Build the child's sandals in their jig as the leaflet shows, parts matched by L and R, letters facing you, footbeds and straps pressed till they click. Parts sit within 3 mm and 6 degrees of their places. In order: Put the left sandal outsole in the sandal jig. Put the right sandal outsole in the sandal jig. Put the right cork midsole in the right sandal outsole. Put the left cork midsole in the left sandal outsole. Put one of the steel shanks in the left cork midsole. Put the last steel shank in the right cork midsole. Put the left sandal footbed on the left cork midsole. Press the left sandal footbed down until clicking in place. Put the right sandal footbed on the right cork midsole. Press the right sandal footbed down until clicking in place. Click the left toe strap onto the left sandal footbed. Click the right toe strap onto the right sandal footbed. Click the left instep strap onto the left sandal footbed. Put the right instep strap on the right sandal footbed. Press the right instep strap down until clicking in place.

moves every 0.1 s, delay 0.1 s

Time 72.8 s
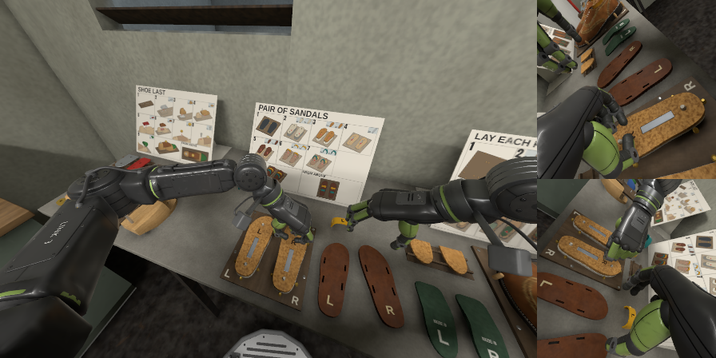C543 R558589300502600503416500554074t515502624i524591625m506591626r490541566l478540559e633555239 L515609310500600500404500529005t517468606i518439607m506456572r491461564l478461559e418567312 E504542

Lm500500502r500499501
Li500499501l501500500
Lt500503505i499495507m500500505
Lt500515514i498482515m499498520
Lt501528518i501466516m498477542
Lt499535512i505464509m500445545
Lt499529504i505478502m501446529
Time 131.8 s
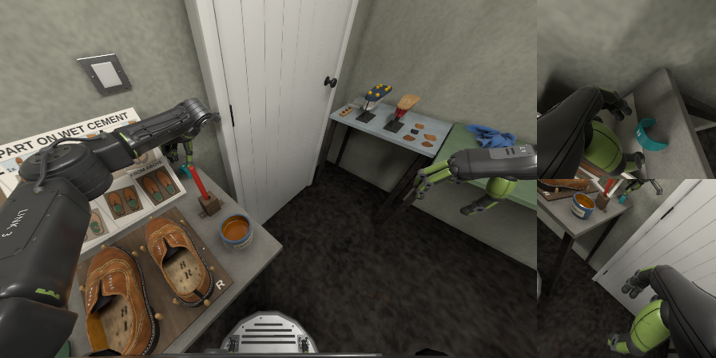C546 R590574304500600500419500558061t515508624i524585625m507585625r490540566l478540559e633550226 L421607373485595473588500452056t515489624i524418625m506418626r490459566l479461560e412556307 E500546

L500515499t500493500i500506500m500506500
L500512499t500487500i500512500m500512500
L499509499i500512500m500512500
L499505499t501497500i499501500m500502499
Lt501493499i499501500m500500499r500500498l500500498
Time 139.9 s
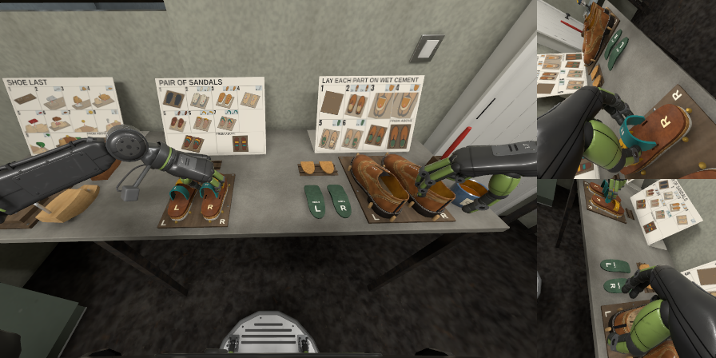C546 R590573304500600500419500558061t515508624i524585625m507585625r490540566l478540559e634550227 L454600339500595531400500499038t514479624i524425626m506427626r490457556l478458551e376557275 E500546

hold
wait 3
L500499500
hold
hold
hold
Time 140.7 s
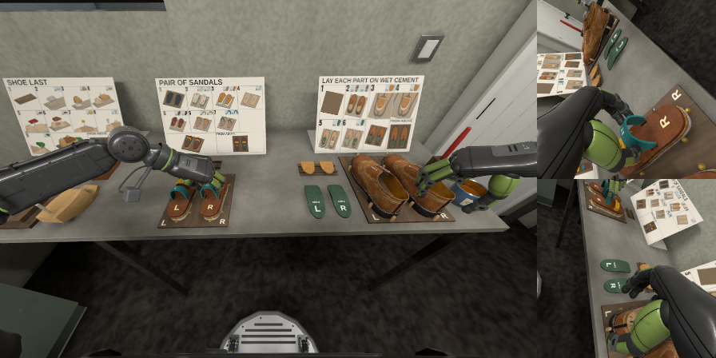C546 R590573304500600500419500558061t515508624i524585625m507585625r490540566l478540559e633550227 L454601339500595531400500499038t514479624i524425626m506427626r490457556l478458551e377557275 E500546

hold
L499501501
L499503502
L500504503500499500500
L500504502
L499504501
L499504500
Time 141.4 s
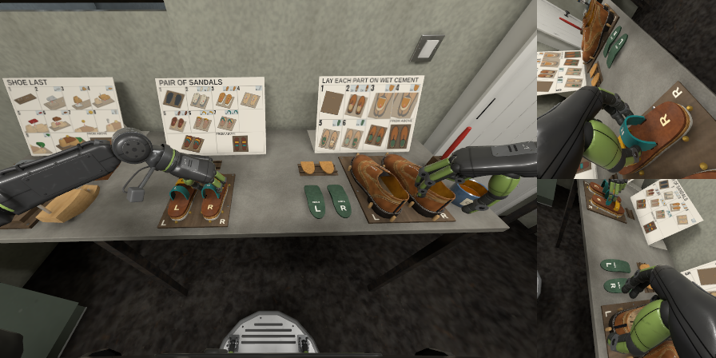C546 R590573304500600500419500558061t515508624i524585625m507585625r490540566l478540559e634550227 L454603340499595531400500498038t514479624i524425626m506427626r490457556l478458551e377558276 E500546

L499504499
L499503498
L499499499
hold
L500500500
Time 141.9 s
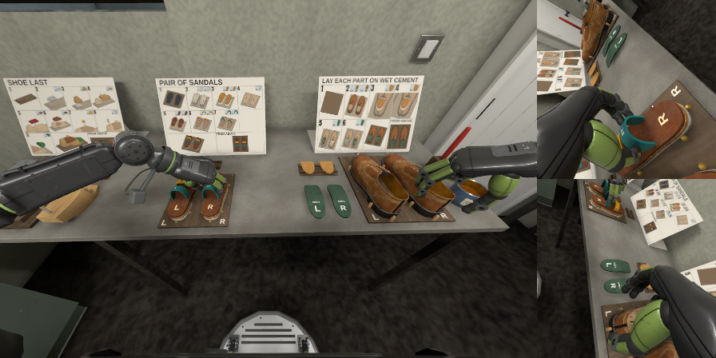C546 R590573304500600500419500558061t515508624i524585625m507585625r490540566l478540559e634550227 L454604341499595531400500498038t514480624i524426625m506427625r490457556l478458551e377558276 E500546

hold
hold
hold
L500500499500499500500
L500500500
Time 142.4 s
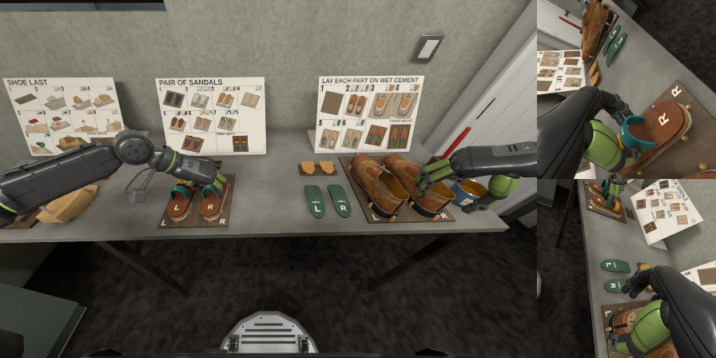C546 R590573304500600500419500558061t515508624i524585625m507585625r490540566l478540559e634550227 L454604341499595531400500498038t514480624i524426625m506427625r490457556l478458551e377558276 E500546

L500500500
L501501500
hold
Lt503489498
hold
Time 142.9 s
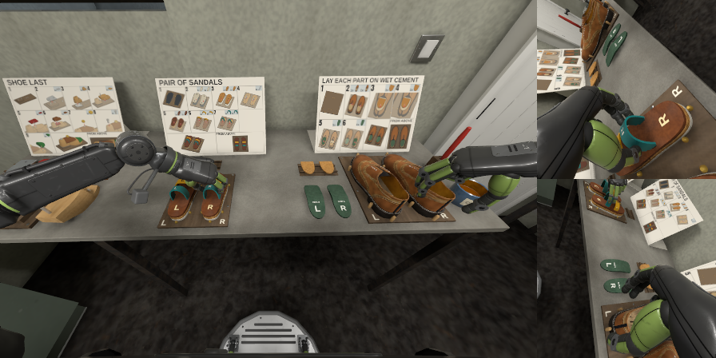C546 R590573304500600500419500558061t515508624i524585625m507585625r490540566l478540559e634550227 L455604341499595531400500497038t514480624i524426626m506427626r490457556l478458551e378558276 E500546

L498499499
hold
L497500499
L498500499
L500500499t500490498
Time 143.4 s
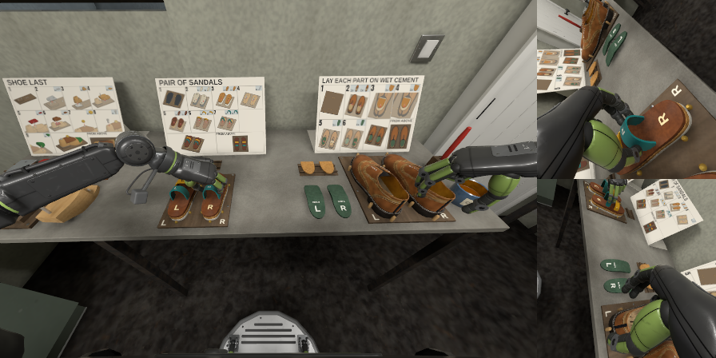C546 R590573304500600500419500558061t515508624i524585625m507585625r490540566l478540559e633550227 L454604341499595531400500497038t515479624i524425626m506427626r490457556l478458551e377559276 E500546

hold
hold
L500499499
hold
hold
L500501499t501492499i499506499m500502499
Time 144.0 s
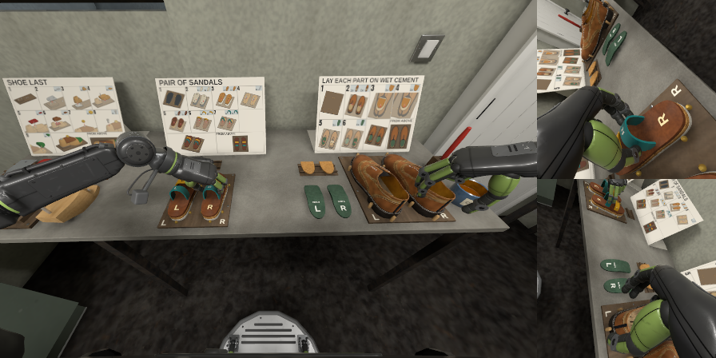C546 R590573304500600500419500558061t515508624i524585625m507585625r490540566l478540559e634550227 L455605341499595531400500497038t514479624i524426626m506427626r490457556l478458551e377559276 E500546

L500502499t500497500i500502500m500501500
Lt500501500i500499500m500499500
L499500499t500503500i500496500m500496500
L499494499t500504500i500494500m500494500
L499488500499500500500t501501500i500498500m500497500r500501502l500501501
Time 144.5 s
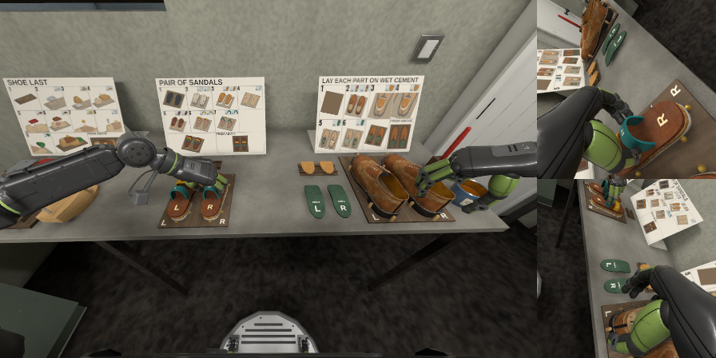C546 R590573304500600500419500558061t515508624i524585625m507585625r490540566l478540559e634550227 L455605341499595531400500497043t514482624i524423626m506425625r490457556l478458551e377559276 E500546

L499482501492500500500i500501500r500500503l500501504
L499481501483500500500t501493500i500506500m500506500r500503510l501502508
L500487502480500499500t501488500i500513500m500512500
L500495503481500499500t500489500i500513500m500512500
L499501501488500500500t500490501i500513500m500513500
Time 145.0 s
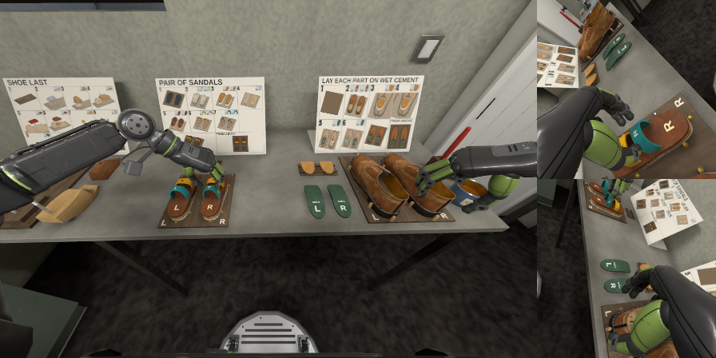C546 R590573304500600500419500558061t515508624i524585625m507585625r490540566l478540559e633550227 L455598341500600507400501497030t515475624i524430626m506431626r490460565l479461559e382557282 E500546

L499504499t500491500i500507499m500506499
L499506498t500494500i500507500m500506500
L499506499t500495500m500504500
L499506499t500498499i500502499m500501499r500500499
L498508499t501494498i499504498m500502498r500500498l500500499
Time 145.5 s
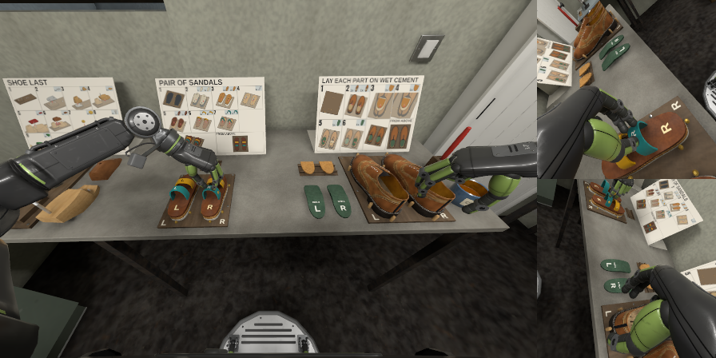C546 R590573304500600500419500558061t515508624i524585625m507585625r490540566l478540559e633550227 L455600341501600500400501497011t515467625i524440626m506442626r490460566l479461559e384558286 E500546

L498510499r500500497l500500497
L498511499m500501500r500500497
Lr500500497
L498511499l501499498
hold
Lr500499498l500499498
